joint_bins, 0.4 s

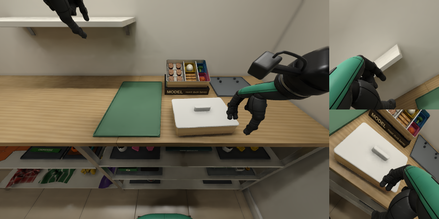R joints 62 70 -26 141 81 -103 56, 361 -216 159, -18 0 -98, 98 5 -18, 49, tips 15 15 125, 24 79 126, 6 79 125, -9 40 66, -21 39 60. L joints 132 68 -87 123 57 -71 60, 534 217 366, 59 1 -81, -81 0 -59, 26, tips 15 -19 125, 15 -75 125, 7 -43 74, -10 -41 66, -21 -39 60. Torso joints 222. Base. Head 0 34. Camera 154 -1 398, 74 0 -68, -1 -100 0

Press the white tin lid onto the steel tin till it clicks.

126 133 133 131 136 128 129 131 128 128 128 128 128 128 128 128 128 128 128 128 128 128 128 128 128 128 128 128 128 128 69 128 128 128 128 128 128 128 128 128 128 128 128 128 128 128 128 128 128 128 128 128
